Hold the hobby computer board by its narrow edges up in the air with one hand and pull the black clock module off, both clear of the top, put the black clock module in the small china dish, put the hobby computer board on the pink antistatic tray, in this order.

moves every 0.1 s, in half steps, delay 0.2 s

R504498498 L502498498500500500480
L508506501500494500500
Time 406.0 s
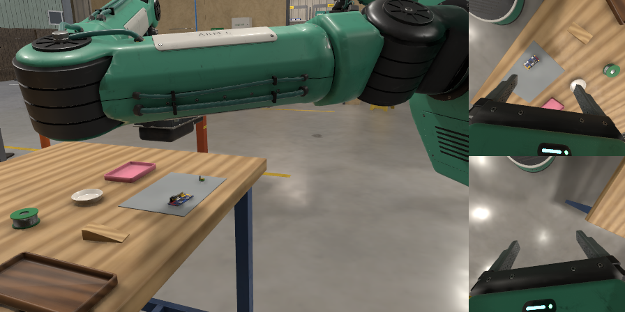C517 R572525524500600500402500478110e664481505 L453540445500600501402500479110e456512355

L517520506500484500500
L526540513500470500500e499504510
L532558518500458500500e498506514
L537570522500448500500e498508514
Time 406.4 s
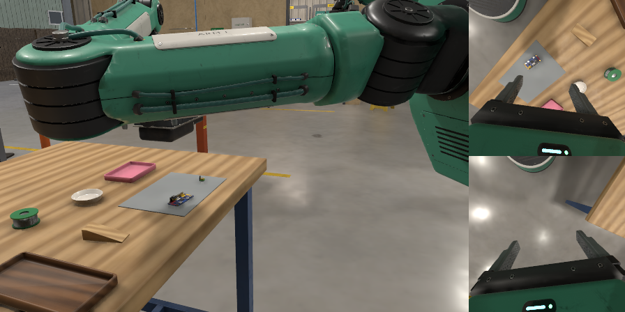C517 R572525523500600500402500478110e664481505 L454543446500600501404500472090e456512355

L539580522500444500500e496502517
R502498498 L537584520500442500500e496496517
R502498498 L532588516500442500500e494490519
L521580512500448500500e496488517
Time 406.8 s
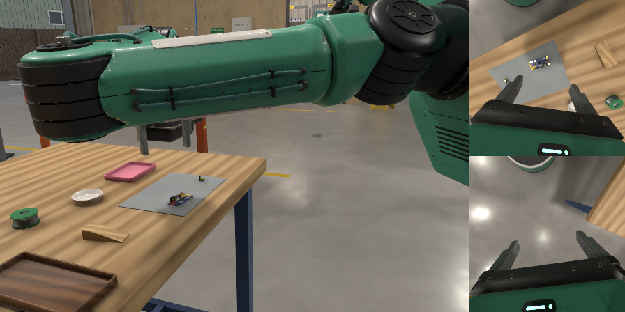C517 R572525523500600500402500478110e664481505 L461559451500600500421500438090e455513358

L515570506500454500500
L508552503502468500500
L506538499502484500500
L504520498502494500500
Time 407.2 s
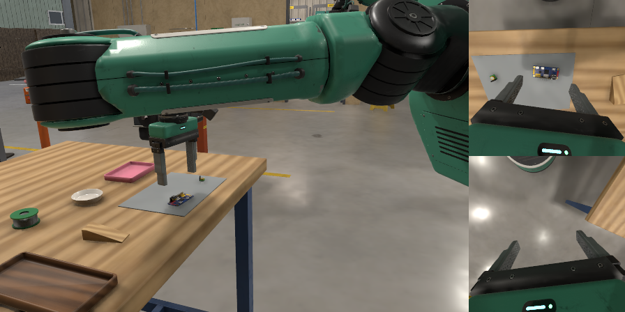C517 R572525523500600500402500478110e664481505 L465575454500600499448499414090e454511361

L504506498
hold
hold
hold
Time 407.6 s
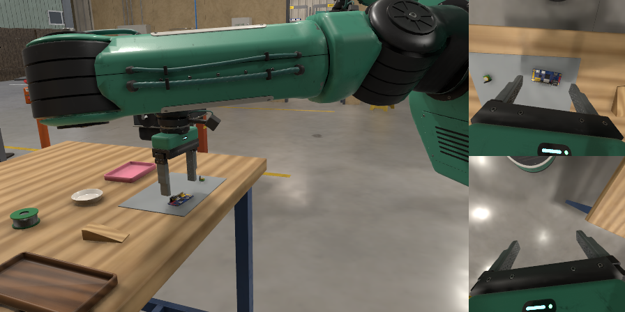C517 R572525523500600500402500478110e664481505 L466580454500600500452500412090e454511362

hold
hold
L504494498
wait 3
L502504500500500500487
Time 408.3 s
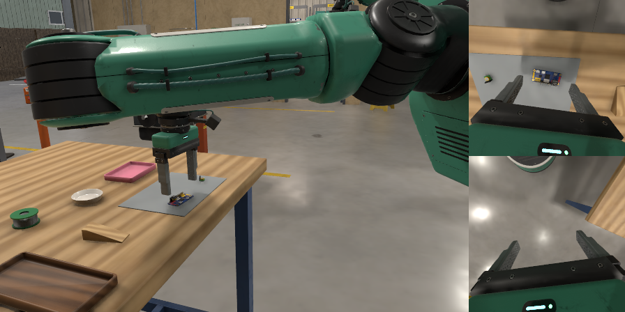C517 R572525523500600500402500478110e664481505 L466579453500600500452500412090e454511361

L502514500
L502524500
L500528500
L500526498
L502522498
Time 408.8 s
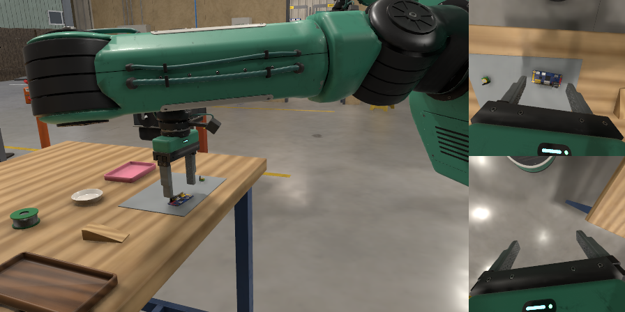C517 R572525523500600500402500478110e664481505 L466582454500600500452500412077e454510362

L504516498
L504510498
hold
hold
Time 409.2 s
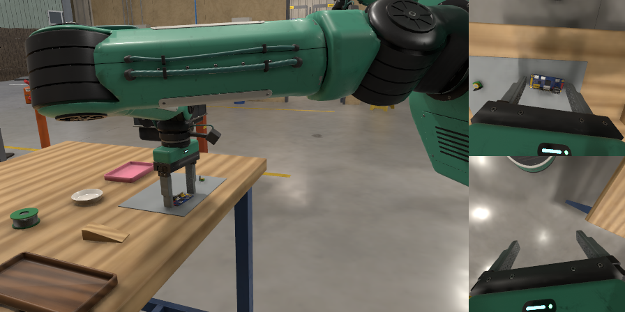C517 R572525523500600500402500478110e664481505 L465588454500600500452500412077e454509364

hold
L502500498498500500482
hold
hold
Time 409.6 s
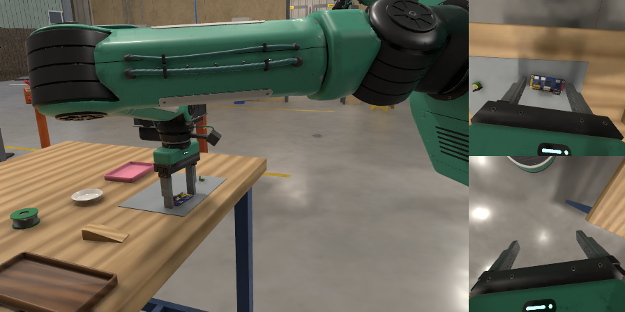C517 R572525523500600500402500478110e664481505 L466588454500600500452500412077e454509364

L502500498500500500500
hold
L502500498500500500494
hold
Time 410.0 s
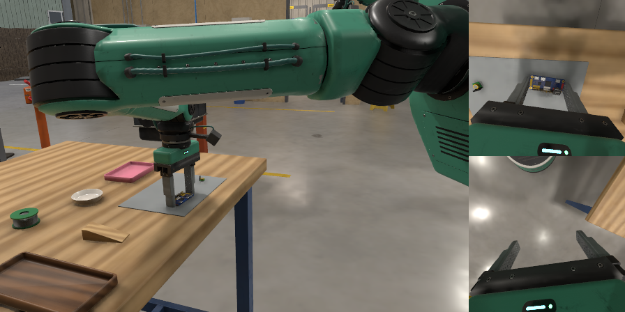C517 R572525523500600500402500478110e664481505 L466588454500600500452500412064e453509364

hold
R491510493500514500480 L506484503500500500490
R478522486498530500500 L512466515
R463538480492548501500 L523454542500498502500
R455548477488562501500 L534454565498496502500
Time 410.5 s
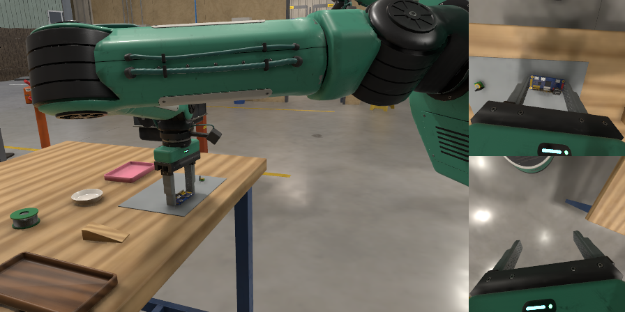C517 R571526523500600499401500485090e663481505 L466586455500600500452500412064e453509364

R449556474482570502500 L544460582498492500500
R446558472479572506500 L546472589500488500500
R446556470475572511500 L549482593502488500500e519416629
R446554468474572517500 L551490593502488500500e532420635
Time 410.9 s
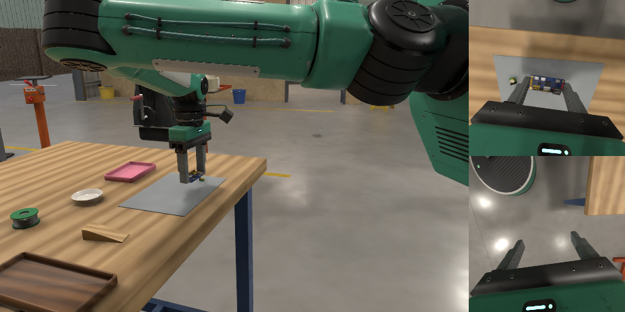C517 R561537518497599489404500529090e655486505 L473578469499600499456499410064e452495380

R448554470472572523500 L551496595502488500500e542430634
R450554471473570527500 L551504593500486500500e550448633
R451552473476566533500 L549512593500486500500e550474623
R451550473478566537500 L546522589502488500500
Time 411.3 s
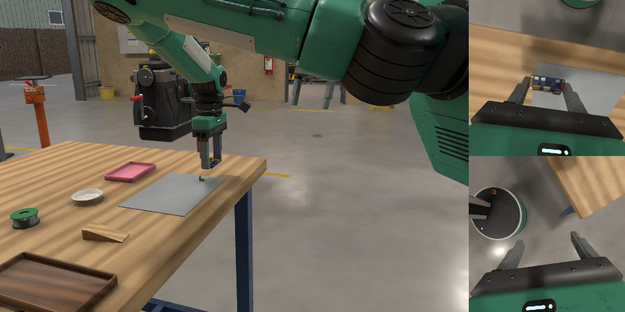C517 R549549512476594478432500573090e654497506 L484577489499600500464499407064e459479407

R451550473483566542500 L541532574
R453548475487562544500 L531536557502498500500
R459540477491554541500 L518532534
R465532480496546539500 L510524515
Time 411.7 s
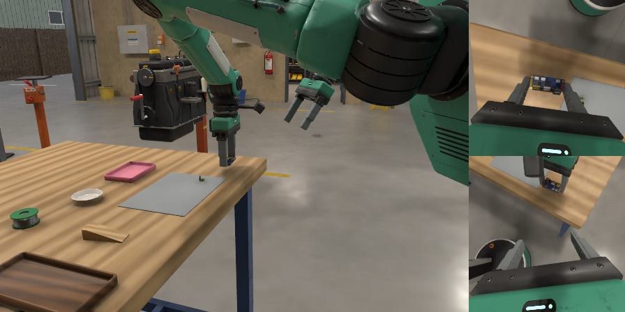C517 R538560508443580484473499596090e662510508 L493582506500600499470499405064e469476429

R470530481500542536500 L504518504
R473530479502538534500 L502512502
R476528481502534532500e503640470 L502506500
R478522486503530528500e501656456 L502504500
